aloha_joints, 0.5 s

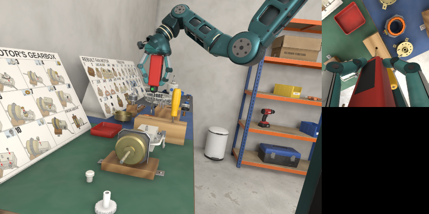R joints 34 22 97 34 -95 131, 481 -198 1016, 0 0 -100, -90 -43 0, 40, tips 0 -29 152, 21 12 151, -27 16 152. Torso joints 818. Camera 408 562 1077, 5 -98 -20, -99 -7 13
[0.594, 0.385, 1.700, 0.589, -1.663, 2.289, 0.27, 0.000, -0.029, 0.152, 0.021, 0.012, 0.151, -0.027, 0.016, 0.152, 0.818]

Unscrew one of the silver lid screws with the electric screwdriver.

[0.381, 0.345, 1.848, 0.568, -1.716, 2.429, 0.17, 0.000, 0.000, 0.137, -0.010, -0.004, 0.131, 0.008, -0.005, 0.130, 0.818]
